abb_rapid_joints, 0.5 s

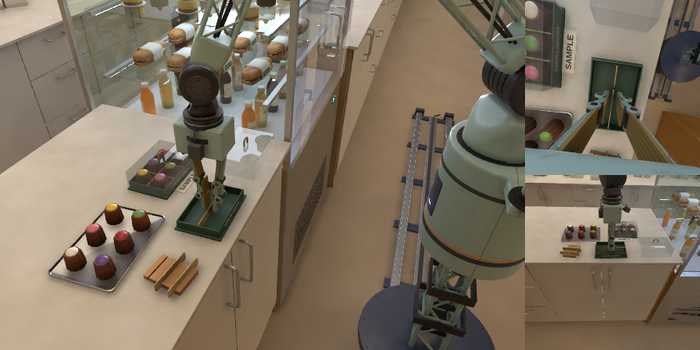R joints -24 45 111 1 24 -68, 687 300 41, 0 0 -100, -100 -3 0, 18. Torso joints 269. Base. Camera 282 1014 748, 27 -74 -61, -94 -35 1
MoveAbsJ [-24.4,45.3,111.1,0.8,23.7,-68.0], vmax, fine, tool0;
g_MoveTo 18.0;
Set_torso [268.9];
Set_base [0.0,0.0,0.0];

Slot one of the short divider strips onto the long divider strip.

MoveAbsJ [-28.7,44.2,107.4,0.2,28.5,-61.1], vmax, fine, tool0;
Set_base [0.0,-0.1,0.0];
